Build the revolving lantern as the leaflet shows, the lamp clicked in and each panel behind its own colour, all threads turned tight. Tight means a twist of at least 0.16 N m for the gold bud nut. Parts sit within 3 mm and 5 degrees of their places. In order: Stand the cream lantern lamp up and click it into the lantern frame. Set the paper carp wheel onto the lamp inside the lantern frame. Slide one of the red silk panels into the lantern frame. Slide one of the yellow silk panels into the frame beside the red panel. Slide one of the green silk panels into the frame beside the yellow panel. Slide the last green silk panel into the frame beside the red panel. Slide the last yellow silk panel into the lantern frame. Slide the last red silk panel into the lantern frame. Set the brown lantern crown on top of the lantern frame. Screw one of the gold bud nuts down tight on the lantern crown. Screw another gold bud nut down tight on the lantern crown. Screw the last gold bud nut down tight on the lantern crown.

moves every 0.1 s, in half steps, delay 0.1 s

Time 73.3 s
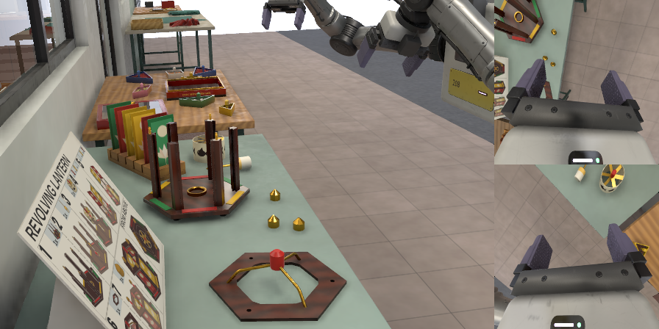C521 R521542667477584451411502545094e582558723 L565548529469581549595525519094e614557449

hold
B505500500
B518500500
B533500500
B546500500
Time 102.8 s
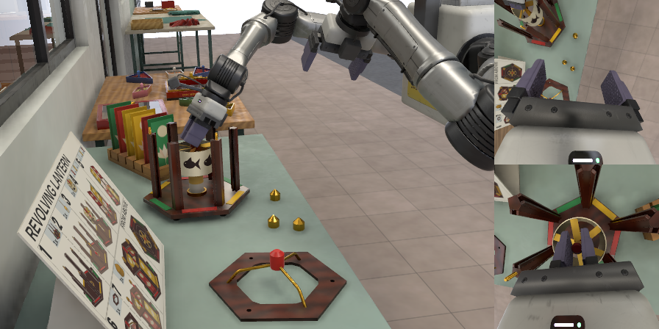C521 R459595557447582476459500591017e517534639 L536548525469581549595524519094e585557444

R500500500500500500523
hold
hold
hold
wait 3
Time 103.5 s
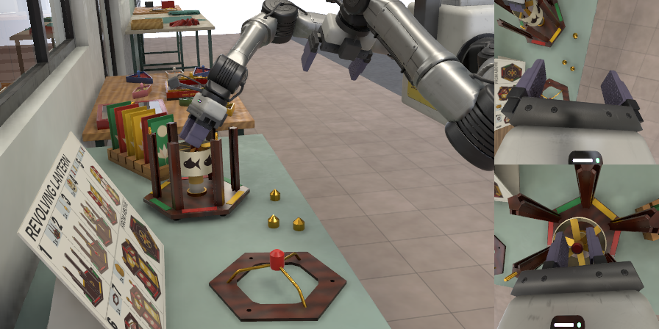C521 R459595557447582476459500591037e517534639 L536548525469581549595524519094e585557444

hold
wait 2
R500480500
R500458500
R500434500
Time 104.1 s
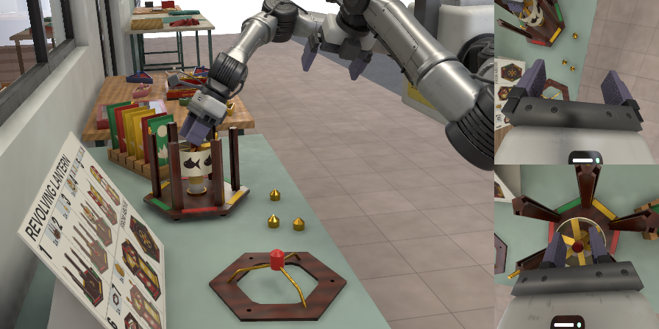C521 R459592557447581476459500591040e517534639 L536548525469581549595524519094e585557444

R500420500
R500414500
R500422500
R498442500e510470498
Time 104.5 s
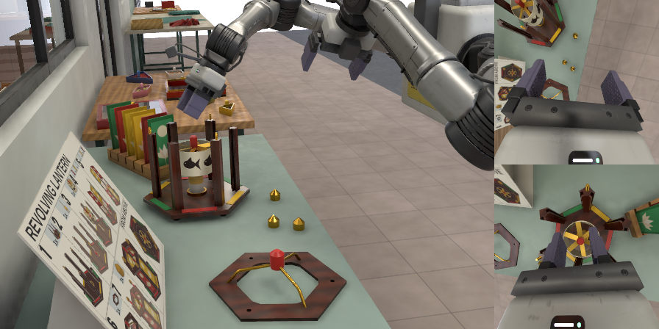C521 R459575557447581476459500591040e519526640 L536548525469581550595525519094e585557444

R498464500e508478496
R500484500
hold
hold
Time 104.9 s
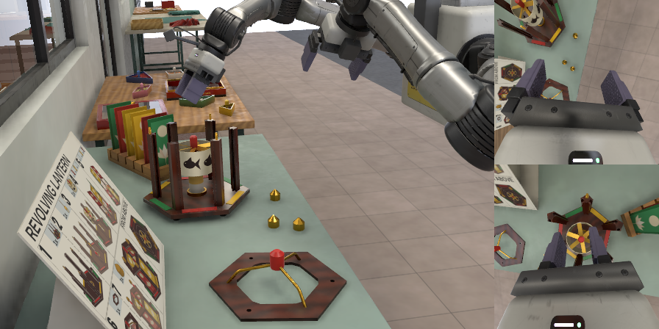C521 R459568557447582476459500591040e521521640 L536548525469581549595524519094e585557444

B501500500
B508500505
B522500512
B538500520
B549499526
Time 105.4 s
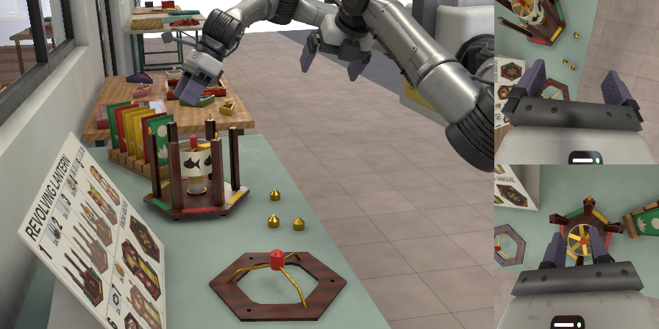C521 R457569554448582475458500591040e516521638 L535549523469581549595524521094e584557443

B555498530
B556497530
B551496528
B541496523
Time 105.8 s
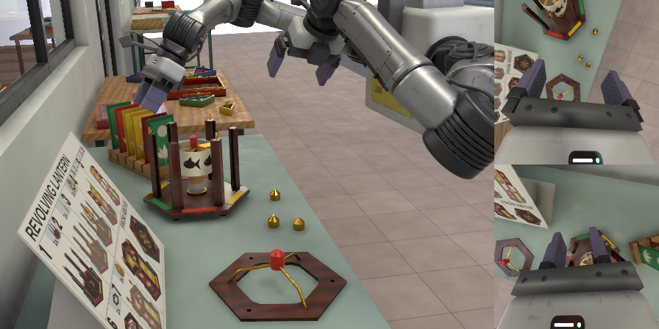C521 R436568536450581471450500587040e490521625 L516548511464581546593525529094e573557436

B526496515
B511498507
hold
hold
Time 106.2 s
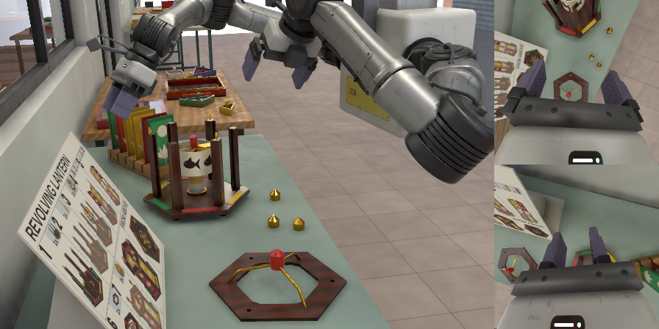C521 R425568525451581469446500584040e475521617 L506548505462581544591525533094e568557433

hold
hold
hold
hold
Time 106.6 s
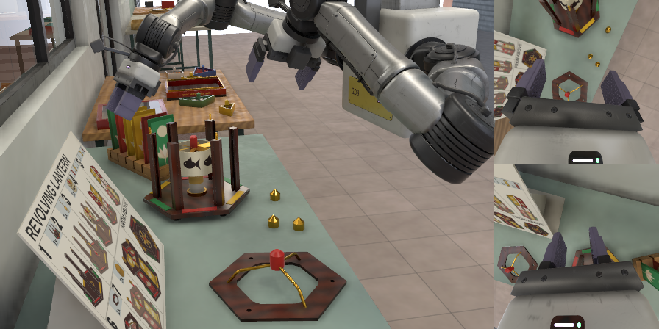C521 R426568526451581468446500584040e475521617 L508548505462581544591525533094e569557433

hold
R501502518500500500487
R502504543
R503506572500496500500
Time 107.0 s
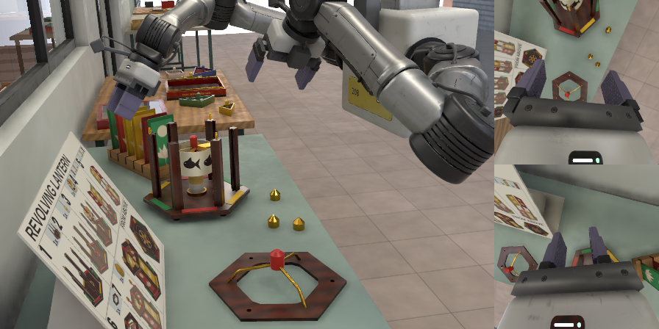C521 R427568527451581468446500584040e475521619 L508548505462581544591525533094e568557433

R505508591500494498500
R506510605500494498500
R507510611502494498500e508498609
R507510615502494498500e516498611
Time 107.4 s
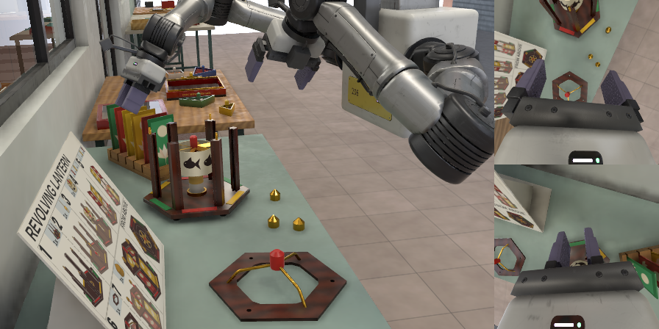C521 R427570546453582467443501582027e474521638 L508548505462581544591524533094e568557433

R507510615500494498500
R507510615500494498500
R507512615502494498500
R507512615502494498500e537520603
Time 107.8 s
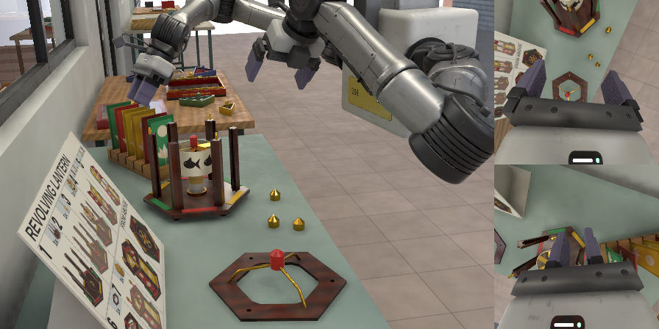C521 R429572571455582465439500580027e478522662 L508548505462581544591525533094e568557433

R507512611502494498500e542522598
R505510601500494498500e543524586
R504514584500494498500e539524571
R503526558
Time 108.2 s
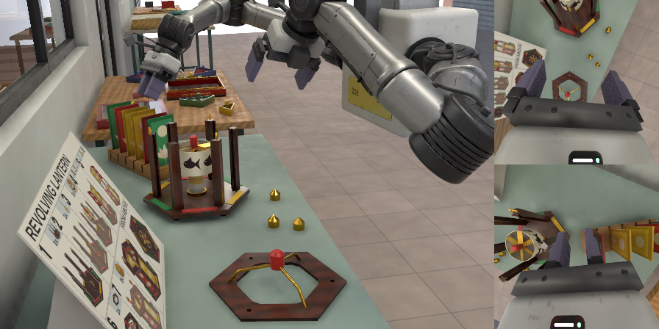C521 R430574595457583464436500577027e487527684 L508548505462581544591524533094e568557433

R502536533502498500500
R499536514
R499530504
R500516500
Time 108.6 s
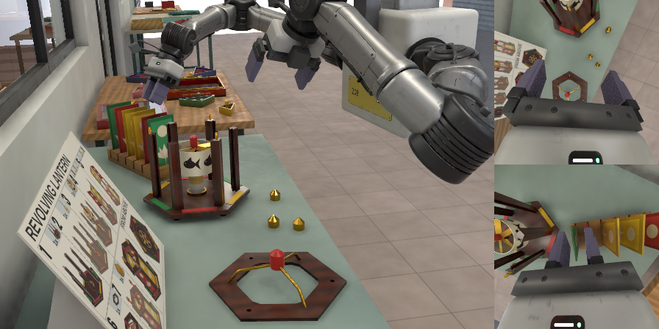C521 R431581604458583464434500575027e491532691 L508548505462581544591524533094e568557433

hold
hold
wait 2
R492500511
R483500523
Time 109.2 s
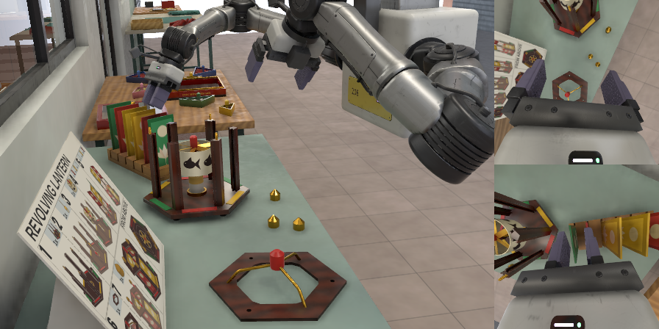C521 R431583604458583464434500575027e490533690 L508548505462581544591524533094e568557433

R483500527
R488500522498502500500
R494500511
hold
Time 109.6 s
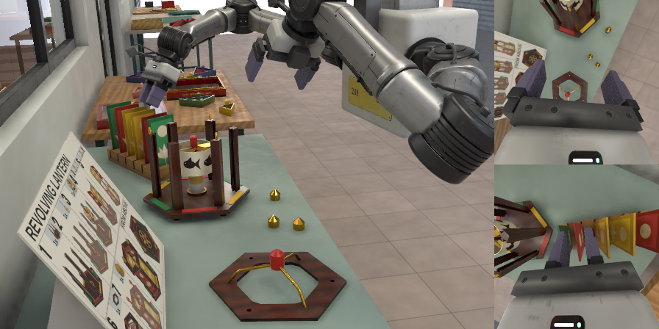C521 R427583609458583464435500576027e492534693 L508548505462581544591524533094e568557433

hold
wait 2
R500516500
R498532500
R500542500502500498500e493508495
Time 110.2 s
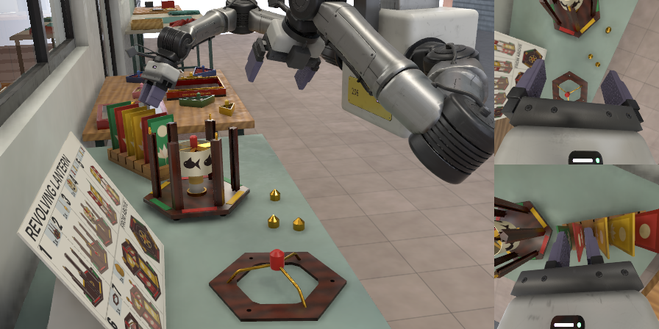C521 R427584609458583463435500576027e492535693 L508548505462581544591524533094e568557433

R500542500e493504493
R500534500500500500500
R500524502
R500512502
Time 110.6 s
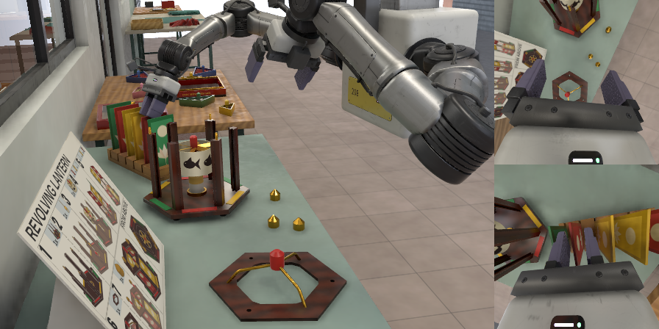C521 R427593609458584464435500576027e490537692 L508548505462581544591524533094e568557433

R500504500
hold
R500500500500500500473
R500500500
hold
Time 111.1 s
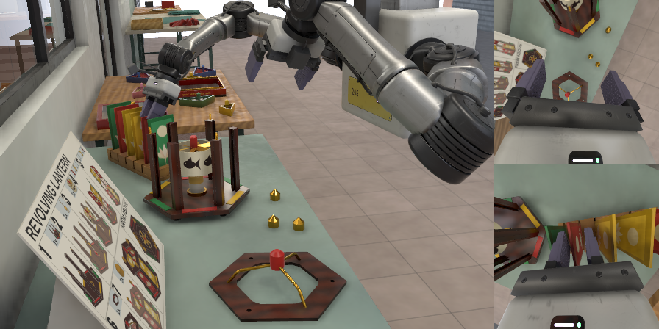C521 R427594609458584464435500576027e490537692 L508548505462581544591524533094e568557433

hold
hold
hold
hold
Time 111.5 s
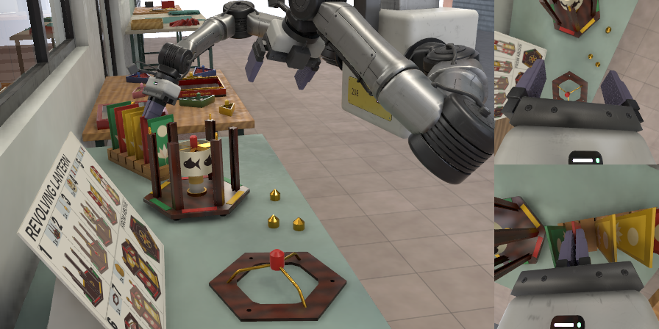C521 R427594609458584464435500576004e490537692 L508548505462581544591524533094e568557433

hold
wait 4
R500478500
R500454500
R500430500500502500500
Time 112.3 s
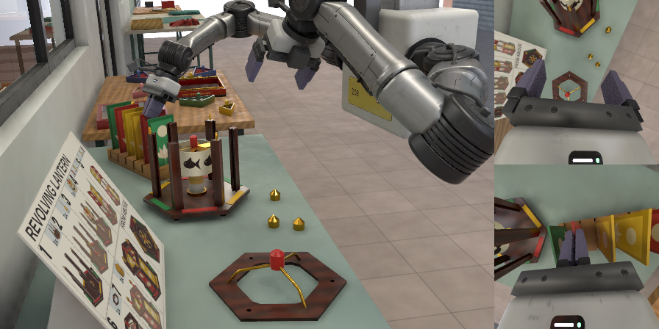C521 R427591609458583464435500576003e491537692 L508548505462581544591524533094e568557433

R498412500500506500500
R498392500500510500500e509456496
R500380498500514500500e510448492
R504378489500518500500e506442481
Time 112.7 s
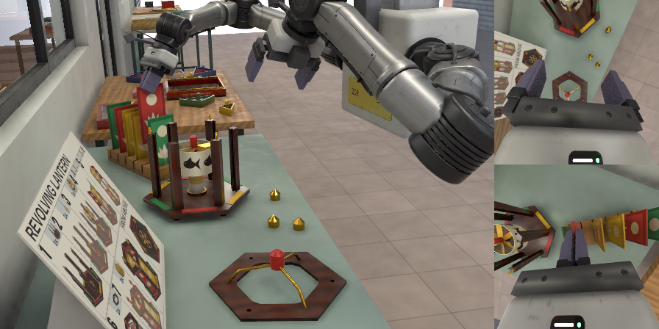C521 R427571609456583466439500579003e493530692 L508548505462581544591524533094e568557433

R511384474502518500500
R522394449500520500500
R532412427500522500500
R542438410500522500500
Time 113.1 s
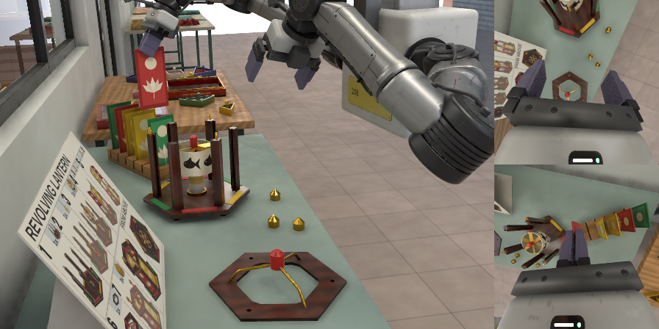C521 R431546601452584473452500587003e493518686 L508548505462581544591524533094e568557433

R548462397500520500500e485438418
R551482392500518500500e487442408
R553494390500516500500e488450402
R554498388500516500500e489456396
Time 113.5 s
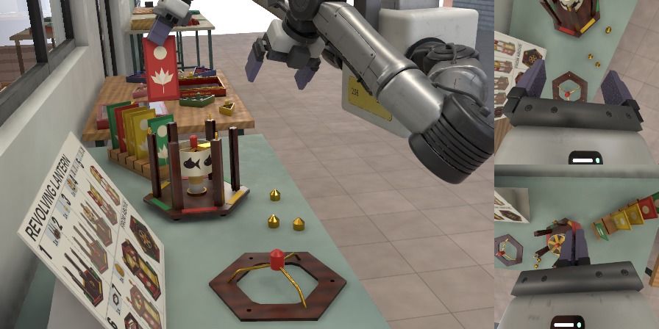C521 R441539579448584481465500594003e490504668 L508548505462581544591524533094e568557433

R552498388500516500500e494460391
R552500388500514500500e499466386
R553500392500514500500e506472385
R548498399500514502500e512478392
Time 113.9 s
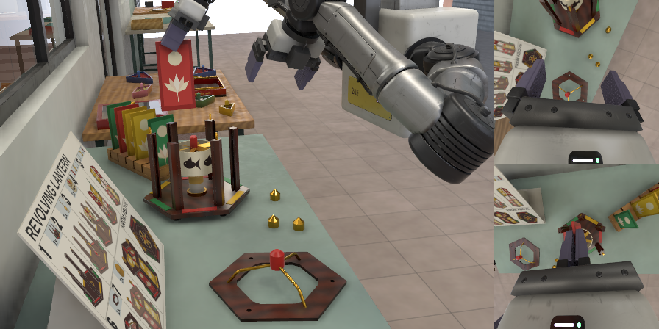C521 R453539554447584487476500597003e488496644 L508548505462581544591524533094e568557433

R541502412500514502500e514486405
R530516439498510500500e507496430
R519532465498506500500
R507538485500504500500
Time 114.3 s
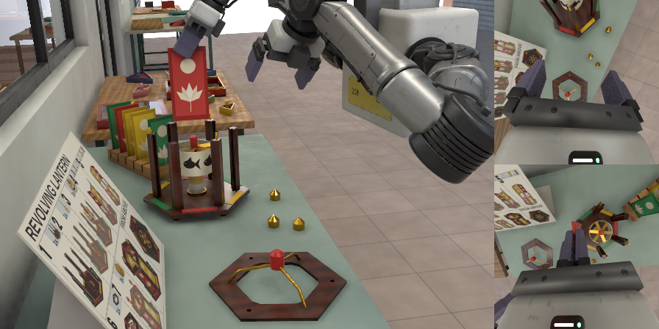C521 R461541538445583492485500599003e491492624 L508548505462581544591524533094e568557433

R503532496
R500518500
hold
hold
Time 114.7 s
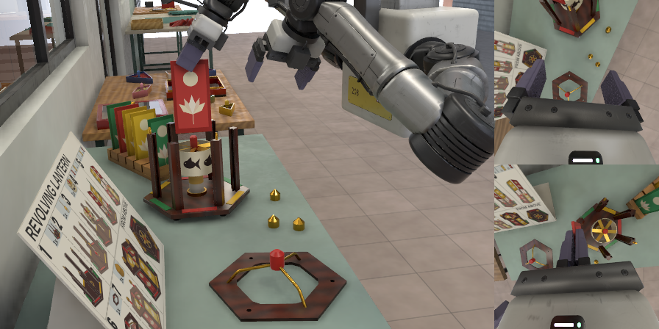C521 R462547537445583493486500599003e490494621 L508548505462581544591524533094e568557433

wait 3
R498502502
R498506502
R498508502
R500510500
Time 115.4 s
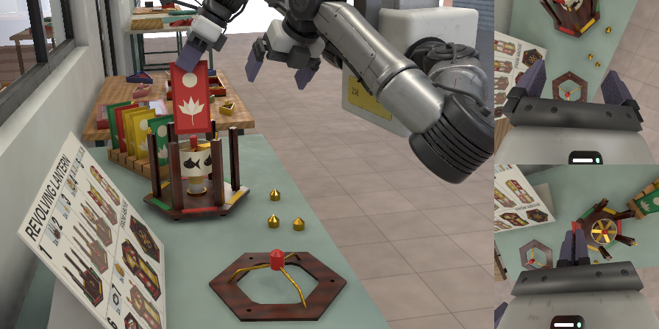C521 R461547537445583493486500599003e489495621 L508548505462581544591524533094e568557433

R500510500
R500512500
R500510500
R500510500
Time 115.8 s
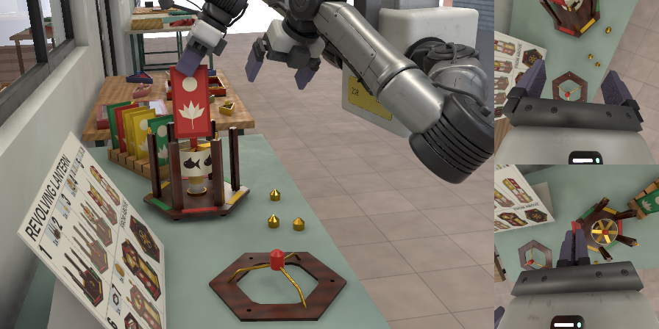C521 R461550537445583493486500599003e489496621 L508548505462581544591524533094e568557433

R500510500
R500510500
R500508500
R500510500
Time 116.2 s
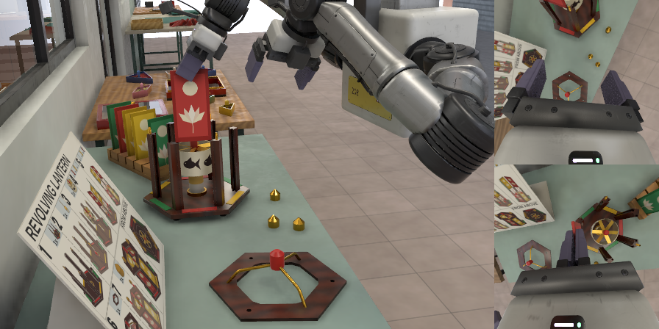C521 R461552537445583493486500599003e488496620 L508548505462581544591524533094e568557433

R500510500
R500508500
R500504500
hold
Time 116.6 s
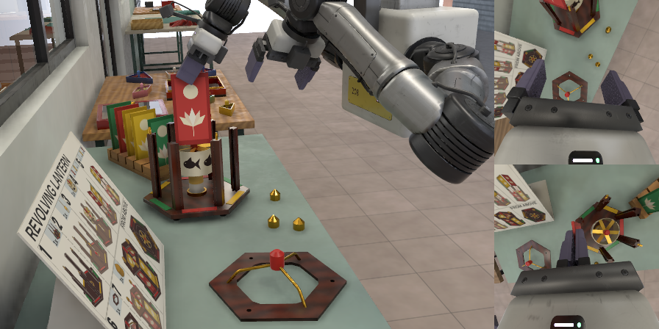C521 R461554537445583493486500599003e488497620 L508548505462581544591524533094e568557433

hold
R500520500
R500540500
R500560500
R500570500e487524485
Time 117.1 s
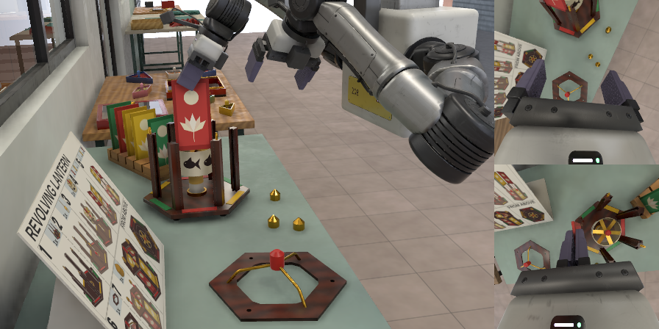C521 R461558537445583492486500599003e486499620 L508548505462581544591524533094e568557433

R500578500e485528485
R500578500e483534483
R500580500e483536483
R500576500e485536483
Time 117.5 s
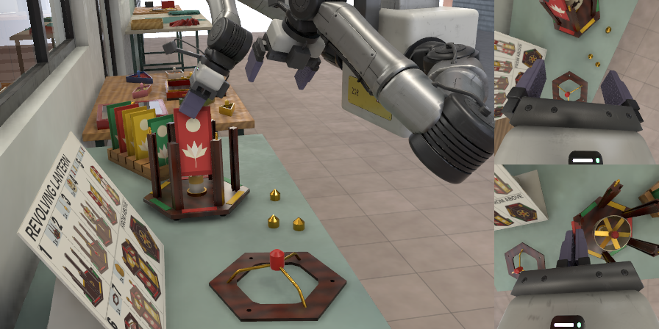C521 R461574537445583493486500599003e483505616 L508548505462581544591524533094e568557433

R500564500e487532485
R500550502e490526488
R500536500
R500524500
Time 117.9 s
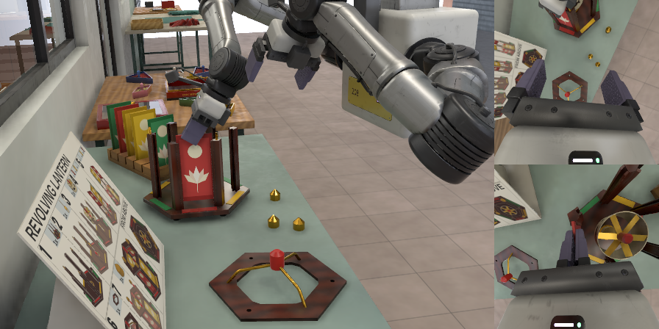C521 R461589537445583493486500599003e480512613 L508548505462581544591524533094e568557433

R500512502
hold
hold
hold
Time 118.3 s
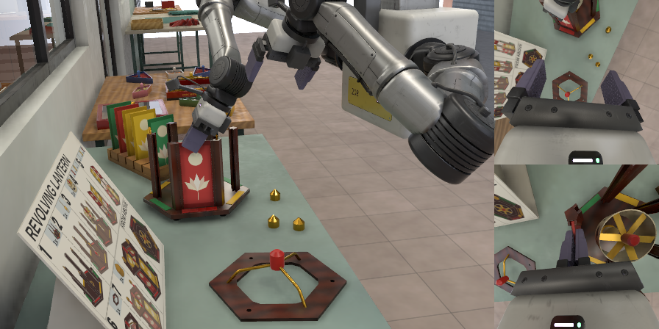C521 R461592537445583493486500599003e480514612 L508548505462581544591525533094e568557433

R500500500500500500524
hold
hold
hold
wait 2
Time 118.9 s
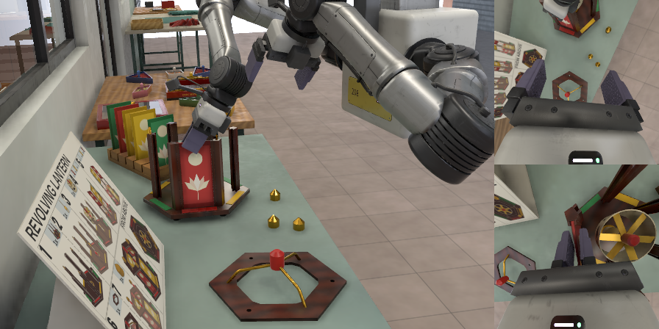C521 R461592537445583493486500599018e480514612 L508548505462581544591524533094e568557433

hold
hold
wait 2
R500478500
R500452502500498500500
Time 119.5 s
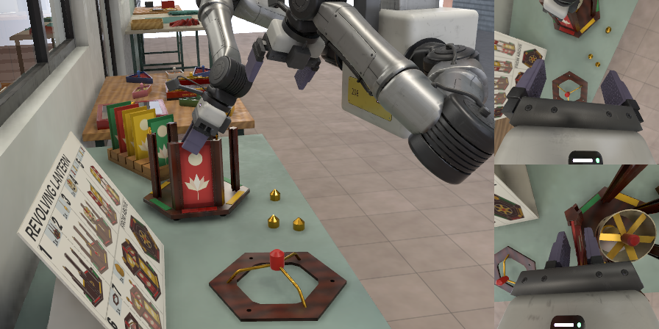C521 R461592537445583493486500599027e480514612 L508548505462581544591524533094e568557433

R497428506500496500500
R494416511500492500500e515456538
R484422530500486500500e512460557
R472436552500482498500e505472582
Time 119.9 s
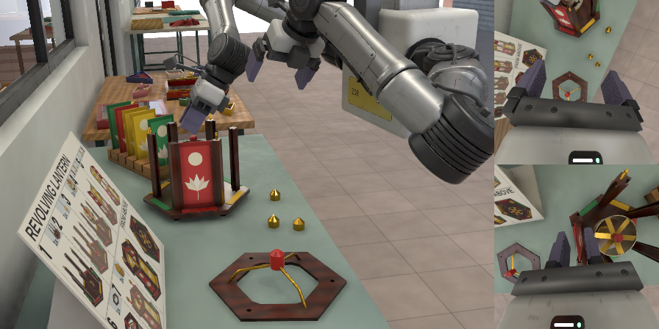C521 R461578538445583491483500599027e482507618 L508548505462581544591524533094e568557433

R459462578500480498500
R449486598500480500500
R445504608500480500500
R445510610500480500500e505528621
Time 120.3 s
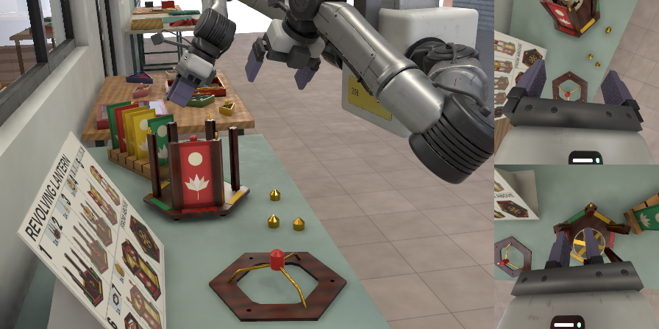C521 R452569554448584483469500595027e482505639 L508548505462581544591525533094e568557433

R444512612500482500500e514530617
R443512609500482500500e519536612
R443512609500482500500e523542606
R444510612500482500500e526544597
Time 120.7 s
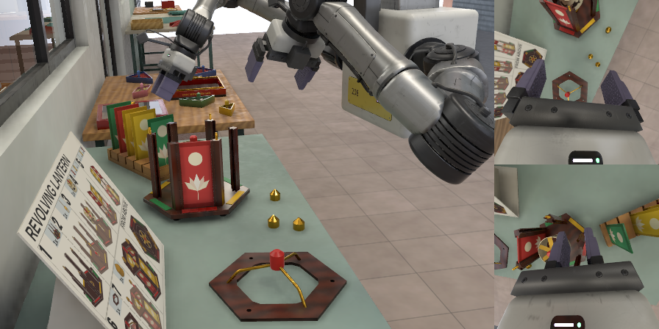C521 R440571578451584475456500590027e484512665 L508548505462581544591525533094e568557433

R444512612502480500500e530544589
R445512610502480500500e530546577
R448512602500482500500e528542564
R454512591500484500500
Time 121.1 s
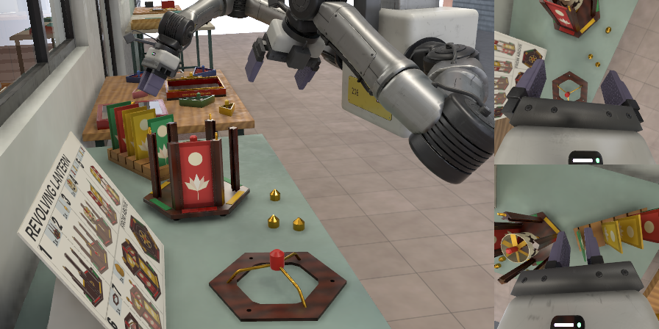C521 R427573602455584469443500582027e490522685 L508548505462581544591525533094e568557433

R467524565500488500500
R480536539502490500500
R491538517
R495532505
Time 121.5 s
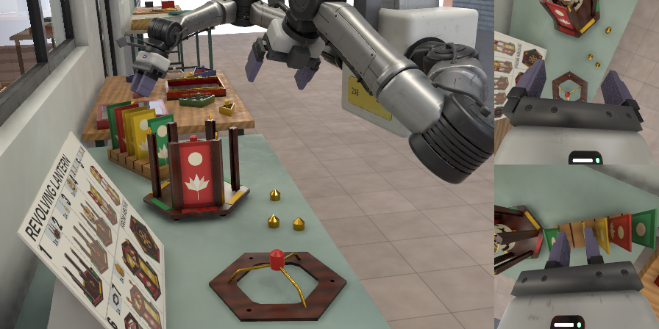C521 R420579617459584465435500576027e494529693 L508548505462581544591524533094e568557433

R500520500
hold
R500500500
hold
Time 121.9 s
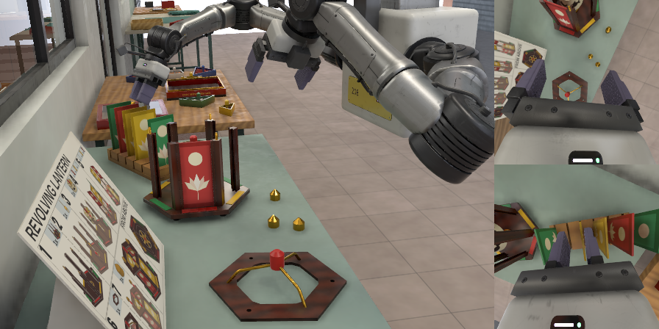C521 R420583618459584465435500576027e493531693 L508548505462581544591524533094e568557433

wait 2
R500514500
R500530500
R502542500
R502542502
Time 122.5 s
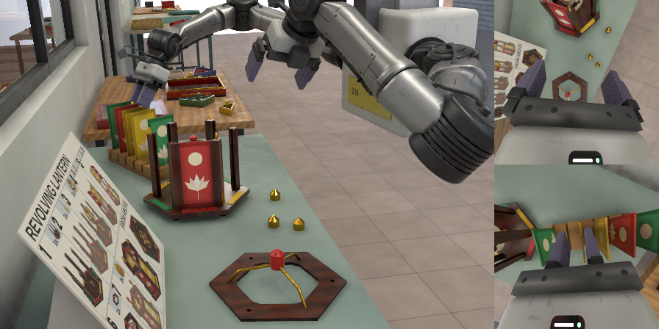C521 R419586618459584465435500576027e493532693 L508548505462581544591524533094e568557433

R500536502498500500500
R500524500e496522501
R500512500
hold
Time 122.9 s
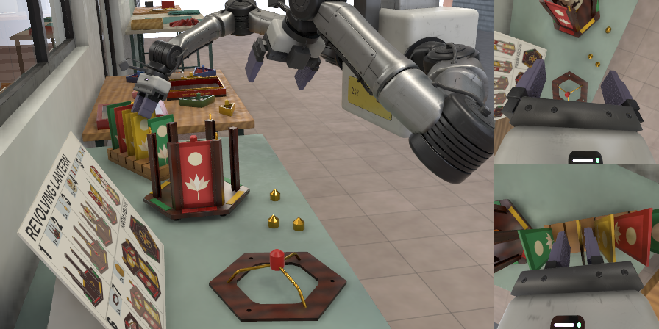C521 R420594618459584464435500576027e492536693 L508548505462581544591524533094e568557433

hold
R500500500500500500473
hold
hold
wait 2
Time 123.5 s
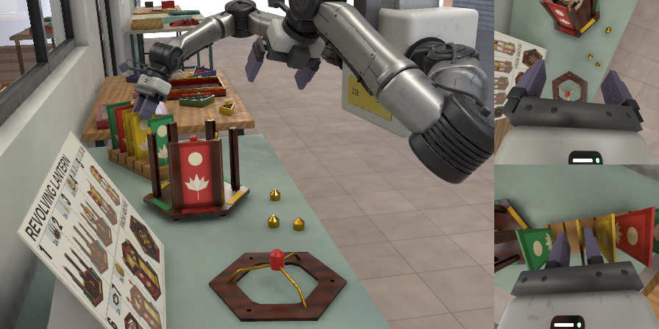C521 R420594618459584464435500576025e492537694 L508548505462581544591524533094e568557433

hold
hold
hold
hold
